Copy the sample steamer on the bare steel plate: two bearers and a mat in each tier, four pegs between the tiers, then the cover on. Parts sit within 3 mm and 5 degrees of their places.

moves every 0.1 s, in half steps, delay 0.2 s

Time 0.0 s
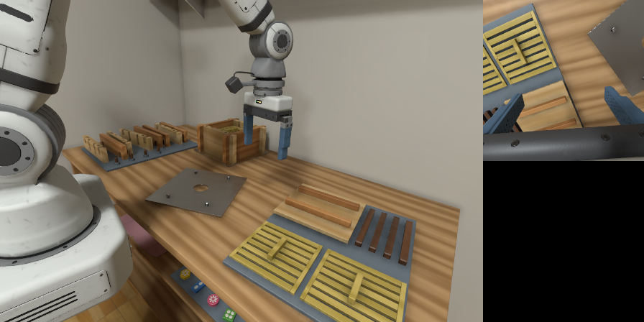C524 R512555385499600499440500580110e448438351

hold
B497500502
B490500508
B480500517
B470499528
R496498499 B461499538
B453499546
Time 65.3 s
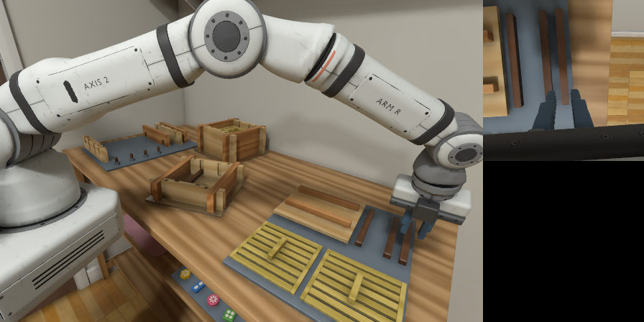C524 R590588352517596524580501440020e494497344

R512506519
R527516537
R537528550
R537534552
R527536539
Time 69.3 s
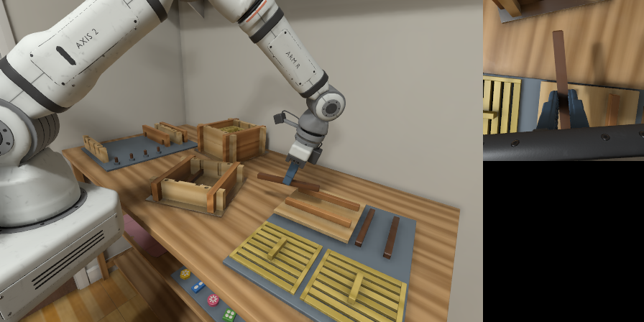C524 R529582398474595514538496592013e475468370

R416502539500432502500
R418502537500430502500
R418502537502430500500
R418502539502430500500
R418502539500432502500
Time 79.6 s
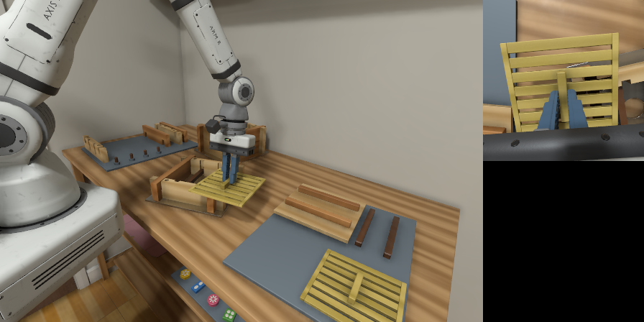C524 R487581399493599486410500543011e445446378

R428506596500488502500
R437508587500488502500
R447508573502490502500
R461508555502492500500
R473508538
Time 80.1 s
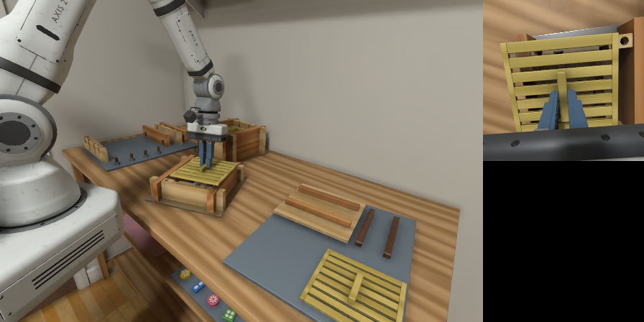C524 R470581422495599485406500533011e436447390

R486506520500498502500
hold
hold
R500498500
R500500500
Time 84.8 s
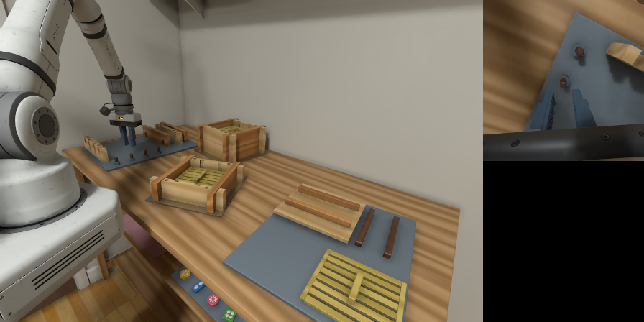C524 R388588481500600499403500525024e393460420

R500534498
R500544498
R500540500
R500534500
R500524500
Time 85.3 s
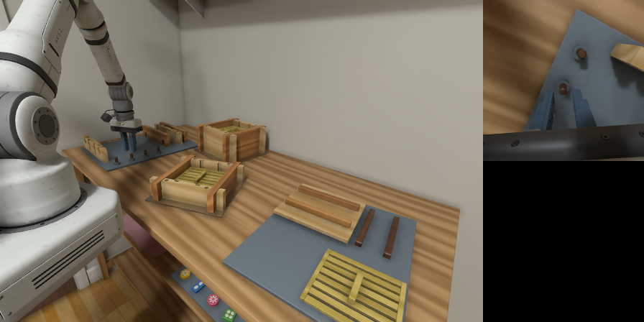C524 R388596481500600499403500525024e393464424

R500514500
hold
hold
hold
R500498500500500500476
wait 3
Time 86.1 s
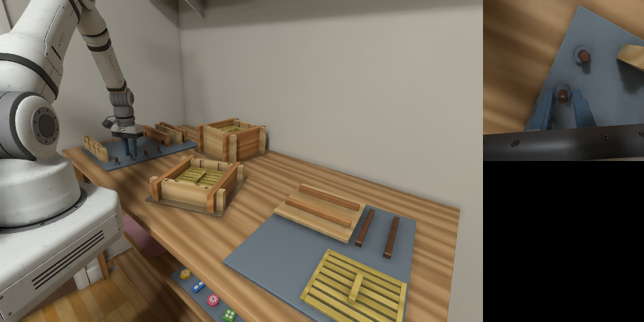C524 R388600481500600499403500525024e393466426

hold
hold
R502486498
R504458498
R519432493
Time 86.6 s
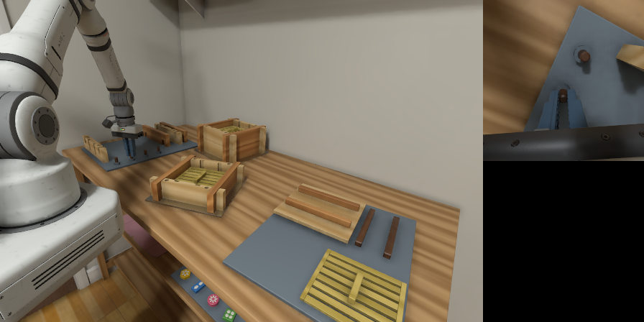C524 R388600481500600499403500525011e393465425

R544416482
R571420473
R592436464500502500500
R606458460
R612472459498502498500
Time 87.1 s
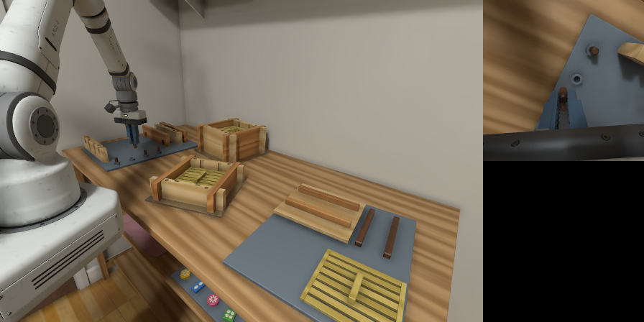C524 R398582477500600500403500525011e401453413

R614482459498502498500
R615490457
R615496457500502498500
R615500457500504498500
R615504457
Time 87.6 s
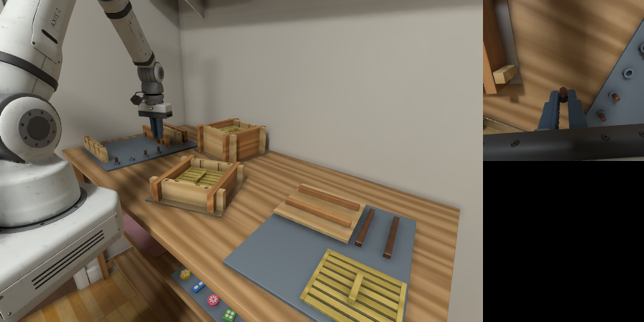C524 R424576468500600499404500527011e412449406

R617506457
R617508457500502500500
R615510457
R613512457500502498500
R612514459
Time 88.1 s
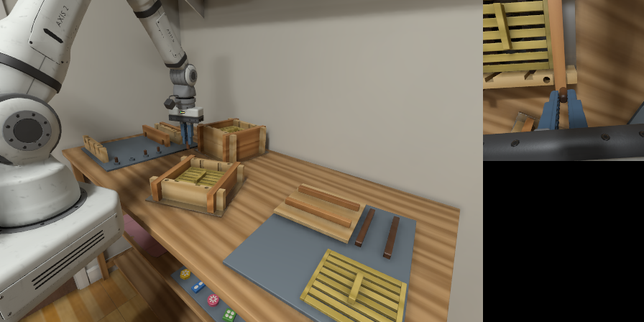C524 R455577456499600500404499529011e426449401

R602514463500502498500
R587514469
R569512475500502498500
R552508481
R533504488
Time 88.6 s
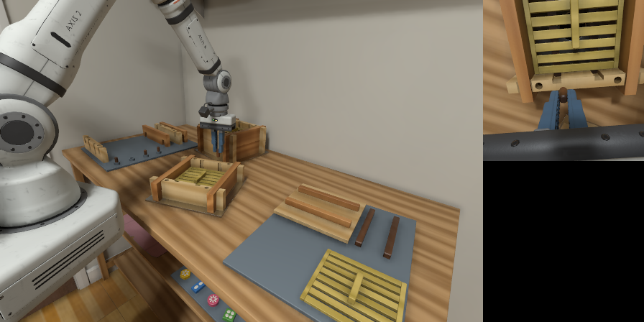C524 R481580446499600500405499530011e440453398

hold
R502500498
hold
R500500500
R500504500
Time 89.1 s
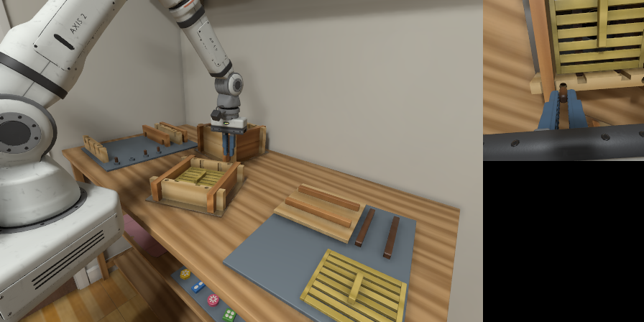C524 R489582443500600500405500531011e445455397

R500514500
R500522500
R500524500
R500524500
R500524500
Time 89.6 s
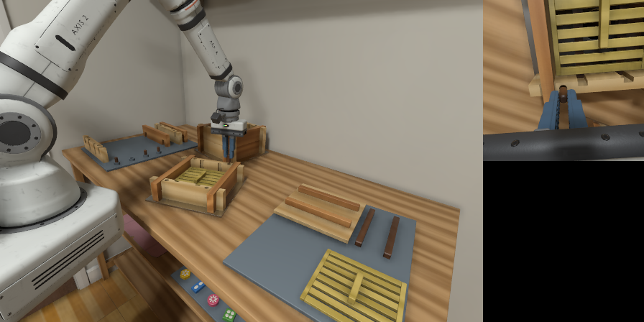C524 R489584443500600500405500531011e446456398

R500520500
hold
hold
R500502500500502500513
hold
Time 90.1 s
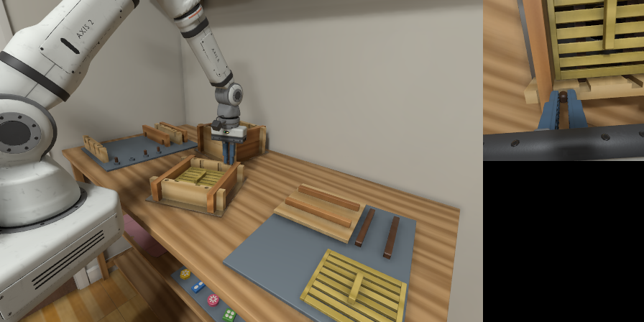C524 R489589443500600500405500531011e447459400

hold
hold
hold
hold
hold
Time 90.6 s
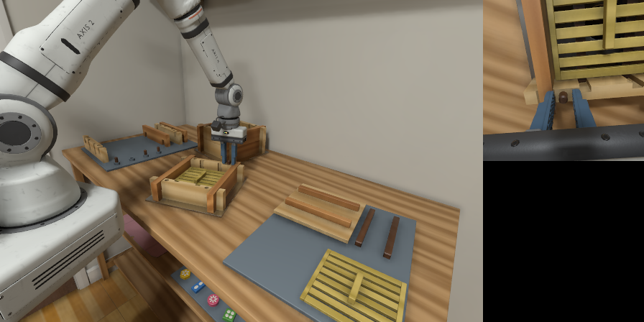C524 R489589443500600500405500532024e448459400

hold
R494472503
R481448510500498500500
R450446531502494500500
R418462551504488499500
R400480565506482499500
R394492568506476499500
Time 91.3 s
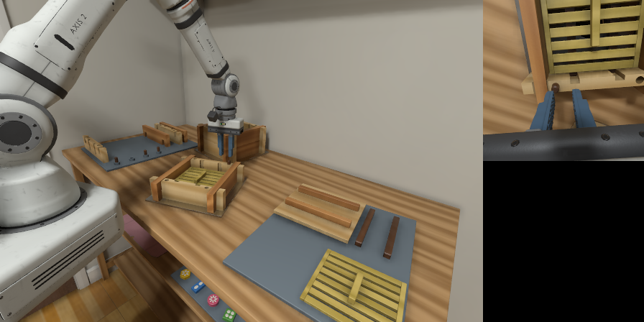C524 R482581448500600501404500529024e439453399

R394502566508474499500
R394508566508474499500
R394512568510476501500
R392516568510476501500
R394518566508474501500
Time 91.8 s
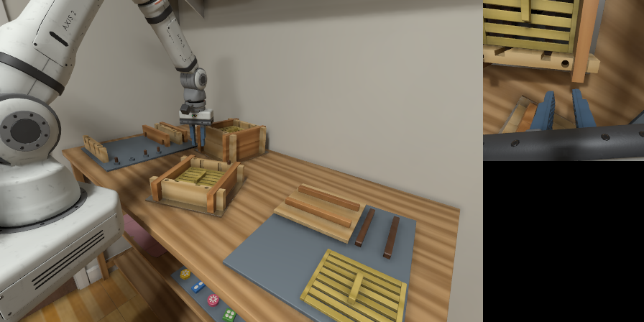C524 R458580463501600506401501510024e428452404

R394518566508474501500
R396518566510476503500
R399520563510476503500
R412518556508480501500
R427516546506482501500
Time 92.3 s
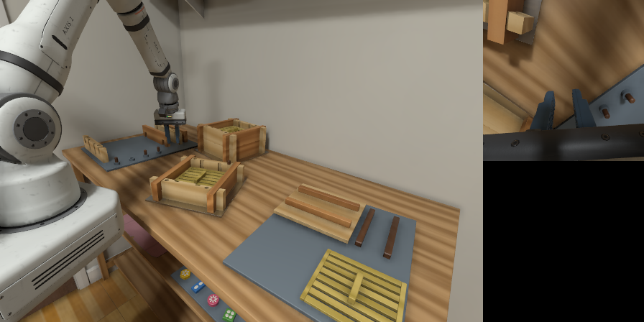C524 R427585482498599515401500486024e414456415

R446512533504486503500
R463508525504490501500
R479504513502496502500
hold
hold
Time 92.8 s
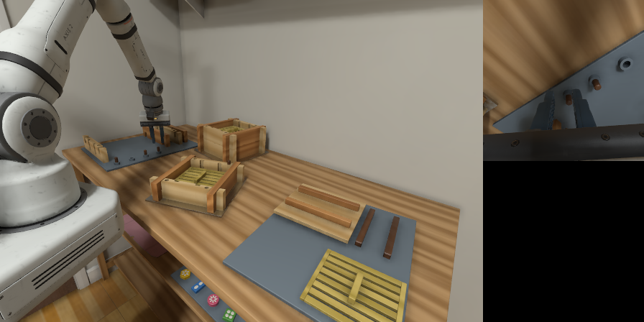C524 R413588492495598518404500474024e408460420

hold
R494504517
R490510534
R486520546
R486526548
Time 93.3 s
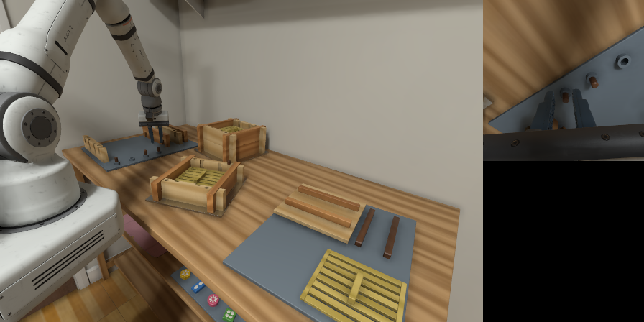C524 R411589494495598518404500473024e407462422

R490534534
R496538515
R498534502
R500524500
R500512500
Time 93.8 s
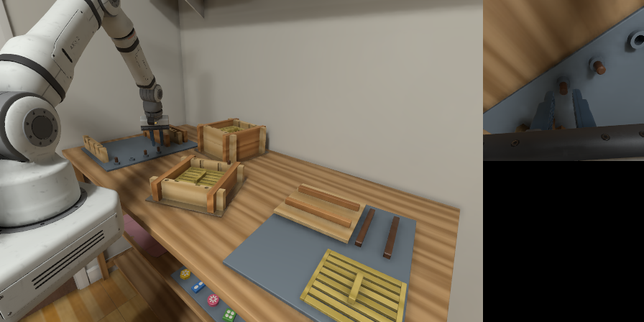C524 R409596502495598518404500473024e407469429

hold
R500500500
hold
R500500500500500500476
hold
hold
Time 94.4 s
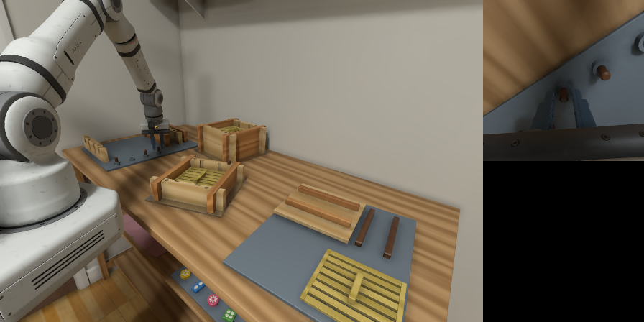C524 R409599502495598518404500473024e407471430

hold
hold
hold
R500494500
R502472498
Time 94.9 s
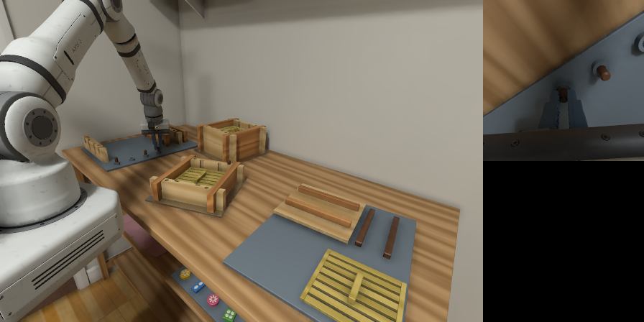C524 R409599502495598518404500473011e407471430

R505444491
R518422471500498500500
R535418445500496500500
R551430423500492500500
R559448410500488500500
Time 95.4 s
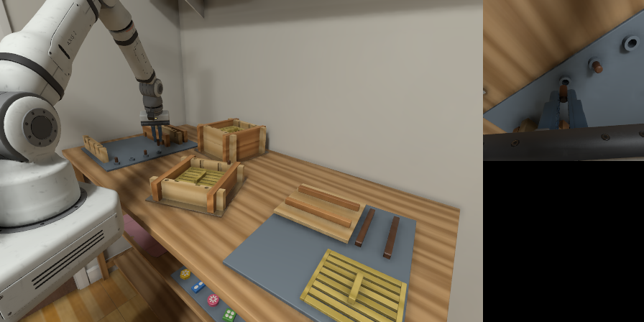C524 R411587499494598519404500472011e407464425

R564466403498486500500
R566476399498486500500
R567484397498486498500
R567490397500486498500
R567496397500488500500
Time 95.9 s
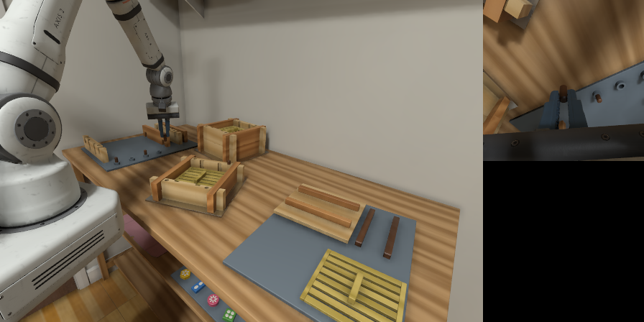C524 R429576472492598518408500461011e416447403

R567500397498488500500
R567502397498486498500
R567506397498486498500
R569508394498486500500
R569510396500486500500
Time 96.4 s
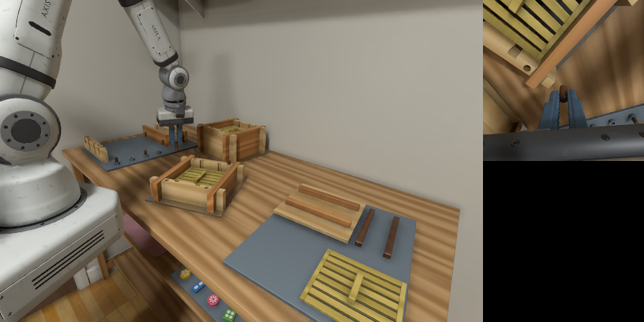C524 R444575448490598517413500451011e422442391

R569510396500486498500
R567512397498486498500
R566514399498486498500
R564514403498488500500
R557512414498490500500
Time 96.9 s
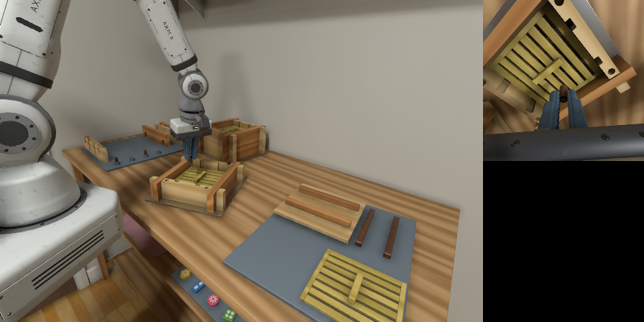C524 R463578418487598516420499440011e433441378

R549512427498490498500
R537510445498492498500
R527508460500494498500
R516504480
R505502493
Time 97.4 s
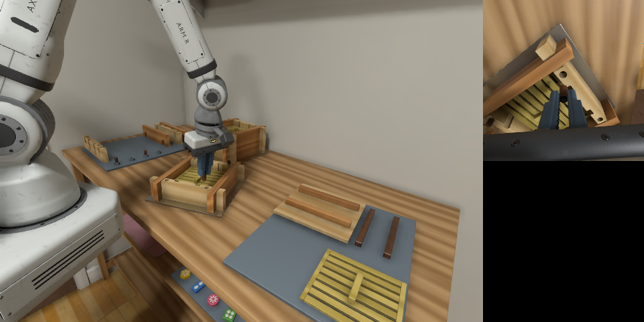C524 R474580401486598515425499434011e440442371

hold
hold
R500510500
R500520500
R500526500
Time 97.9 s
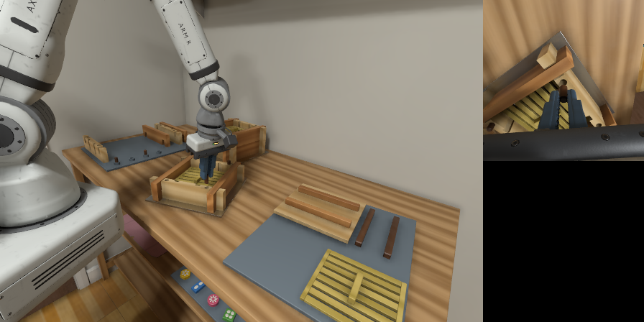C524 R475581400487598515426500433011e441443371

R500524500
R500524500
R500522500
R500514500
hold
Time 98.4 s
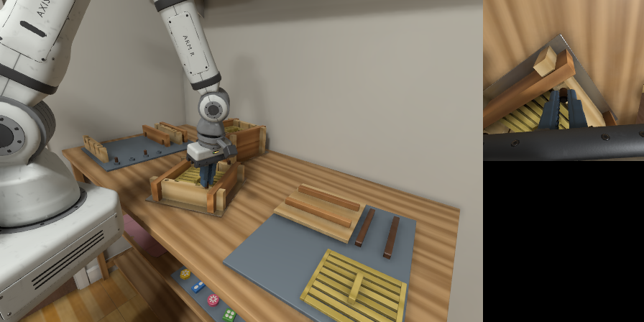C524 R475587400486598515425500433011e445445373

R500502500
hold
R500502500498500502513
hold
R500502500500500500500
hold
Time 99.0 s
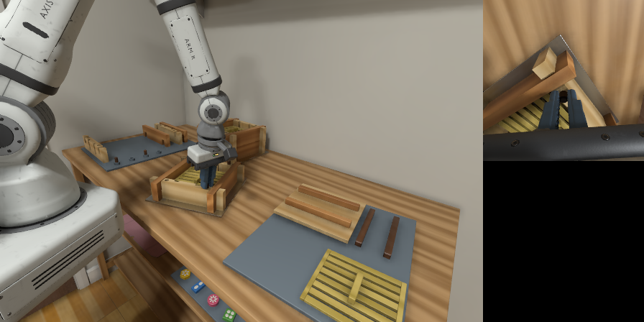C524 R475588401486598514425499433016e447446374

hold
hold
R493470505
R481444512
R450440535500506498500
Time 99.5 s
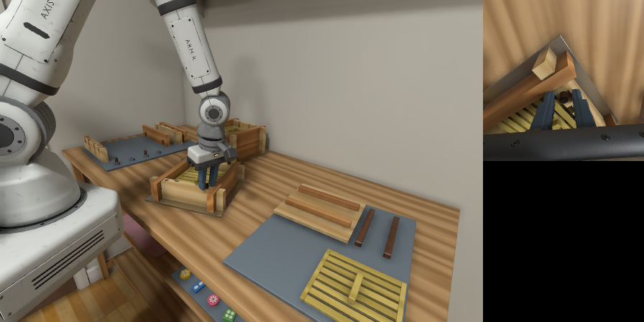C524 R475589401486598514426499433024e447446374

R421456559498514498500
R408474580496522499500
R409488588496528499500
R409500590496530499500
R404504587496530497500
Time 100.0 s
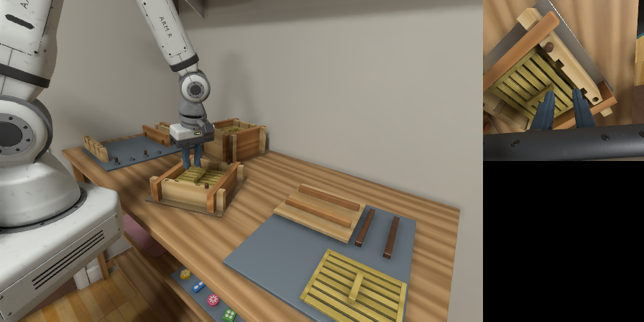C524 R458577414490599513418499442024e427438376

R395508578496532499500
R388510567496532499500
R387514559494532499500
R385516559494532499500
R387518565494534501500
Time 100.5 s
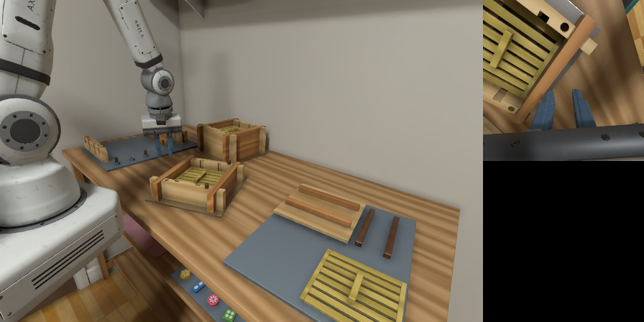C524 R432578434497599510406500467024e414439386

R392518572494534501500
R395518574494532501500
R393520574494532501500
R393520574494532503500
R398522572494530503500
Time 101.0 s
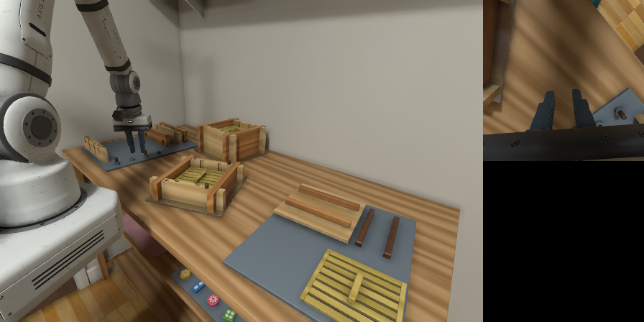C524 R407582449501600505400501493024e403443398

R409520564496528502500
R422516554496524502500
R441512542498518502500
R457510530498512502500
R478506515
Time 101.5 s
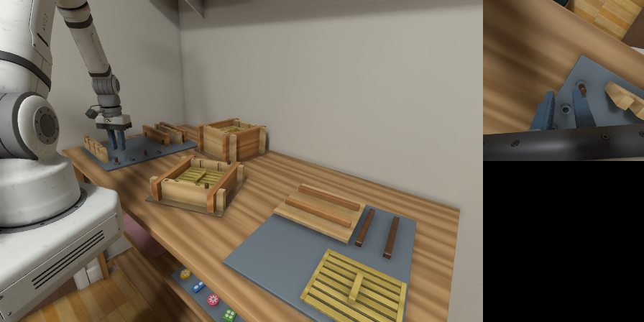C524 R383587466501600500402501519024e391453412

R493500505500502500500
hold
R500500500
hold
hold
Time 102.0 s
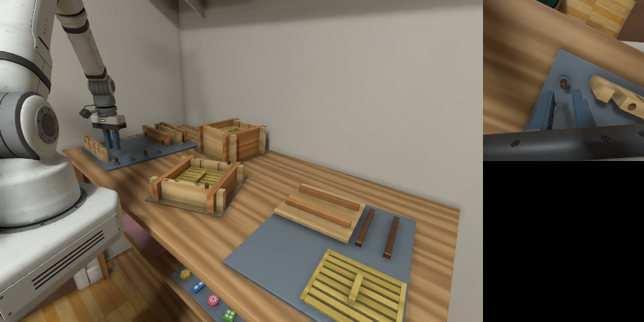C524 R377588470501600499403501525024e388455415

R500516500
R500534500
R500544500
R500540500
R500532500
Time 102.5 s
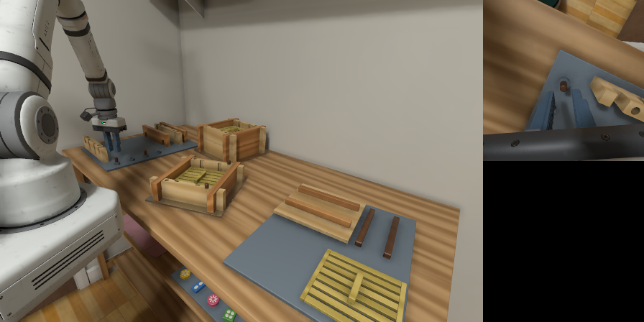C524 R377592470501600499403501525024e387457417

R500524500
R500514500
hold
hold
hold
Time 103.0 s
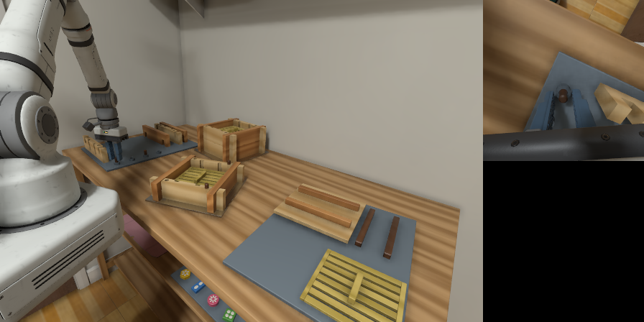C524 R377600470501600499403501525024e386462421

R500498500500500500476
hold
R500500500
hold
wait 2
R502484500
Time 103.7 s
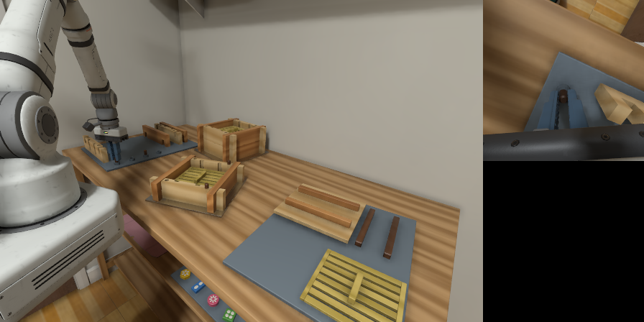C524 R377600470501600499403501525011e386462421

R504458499
R522434495
R551422489500502500500
R581430484
R600446479498502500500
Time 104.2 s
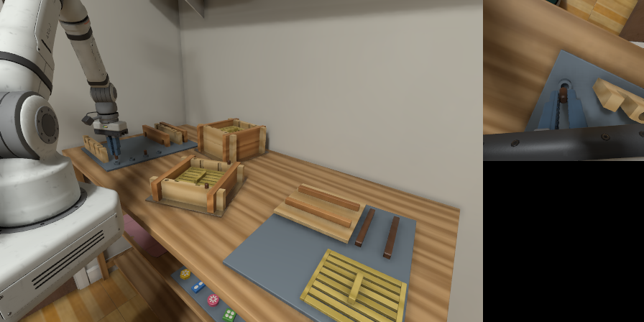C524 R379592470501600500403501525011e388457417

R612464475498504500500
R616476475
R620486474500502498500
R620492474500502498500
R620496474500504498500
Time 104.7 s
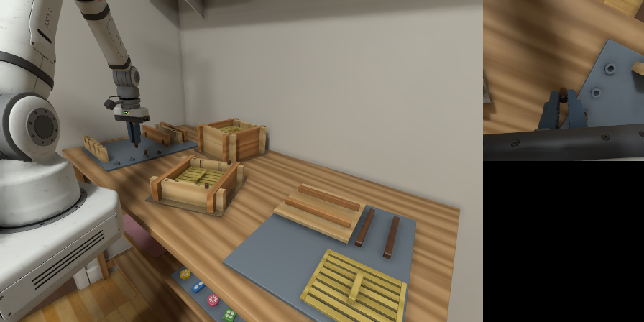C524 R407579464499600499404499527011e405447405

R620500474
R618506475500502498500
R614510475500502498500
R604510479500502498500
R590510482500502498500
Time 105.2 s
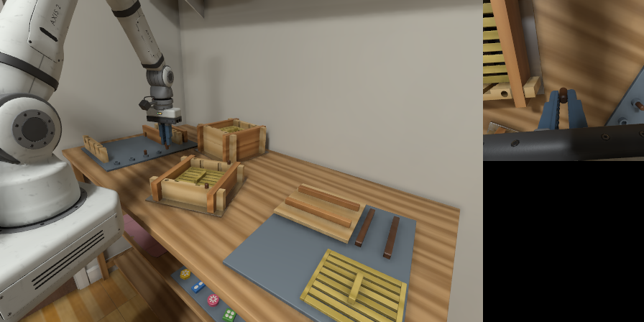C524 R438579457499600499404500530011e420448402

R571512487
R551510489500502498500
R531506494
R514502496
hold
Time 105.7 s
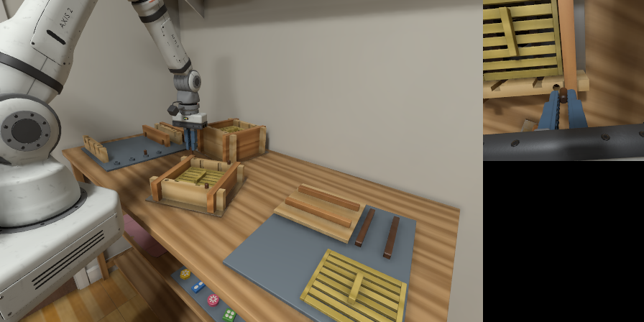C524 R456581454500600499405500531011e428450402

hold
hold
R500510500
R500520502
R500524502
R500524500
